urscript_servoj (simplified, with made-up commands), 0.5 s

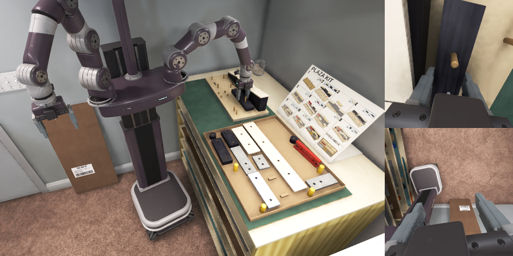R joints 44 -2 7 129 0 46 -44, 248 -370 351, 0 0 -100, 0 -100 0, 94. L joints 86 55 19 81 0 25 -97, 92 626 66, 0 0 -100, -21 -98 0, 52. Torso joints 944. Base. Camera 1053 -237 919, -66 34 -66, 48 88 -2
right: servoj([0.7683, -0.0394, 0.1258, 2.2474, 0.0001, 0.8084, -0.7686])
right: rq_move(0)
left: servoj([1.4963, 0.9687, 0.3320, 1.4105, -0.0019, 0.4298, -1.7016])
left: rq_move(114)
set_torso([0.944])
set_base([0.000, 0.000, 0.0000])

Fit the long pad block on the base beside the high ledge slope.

right: servoj([0.7636, -0.0433, 0.1250, 2.2501, -0.0012, 0.8096, -0.7630])
left: servoj([1.4985, 1.0099, 0.3341, 1.3799, 0.0074, 0.4186, -1.7125])
left: rq_move(142)
set_base([0.000, 0.000, 0.0001])
